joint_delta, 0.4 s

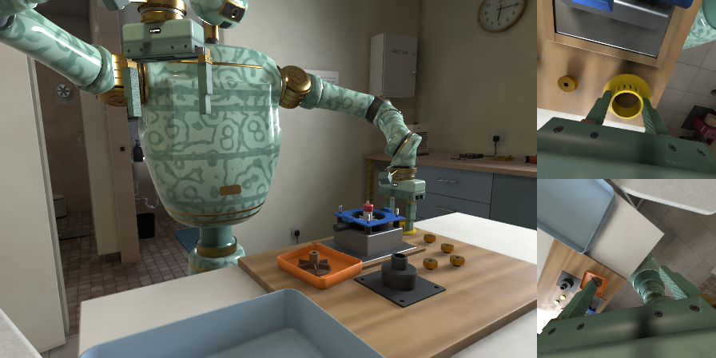R joints 116 45 -92 112 -112 119 -113, 413 -190 337, 0 0 -100, -64 -77 0, 110. L joints 37 77 -58 114 94 -85 -27, 348 401 41, 0 0 -100, -100 -3 0, 51. Torso joints 378. Base. Camera 946 -285 309, -88 44 -17, 45 89 -2

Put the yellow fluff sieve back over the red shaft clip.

R500500500501500500500500 L512511507514522481508492 B500500500
